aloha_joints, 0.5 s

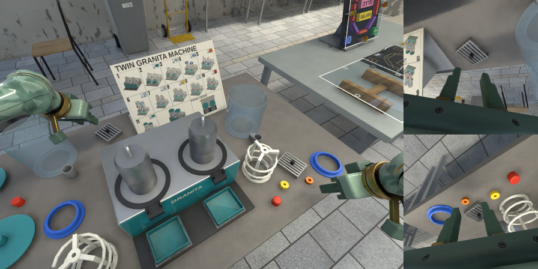R joints 38 85 -47 136 75 -75 68, 411 -336 112, 36 6 -93, -17 99 0, 36. L joints 80 60 -74 95 82 -74 58, 623 364 141, 48 -1 -88, 1 100 0, 35. Torso joints 227. Base. Head 0 49. Camera 194 0 564, 66 0 -75, 0 -100 0
[1.393, 1.055, -1.296, 1.660, 1.433, -1.290, 1.018, 0.32, 0.659, 1.475, -0.819, 2.377, 1.316, -1.307, 1.184, 0.33, 0.227, 0.000, 0.000, 0.000, 0.000, 0.850]

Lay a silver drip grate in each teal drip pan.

[1.338, 0.922, -1.289, 1.401, 1.406, -1.149, 0.783, 0.32, 0.596, 1.398, -0.809, 2.299, 0.922, -1.028, 1.161, 0.33, 0.227, 0.000, 0.000, 0.000, -0.001, 0.850]
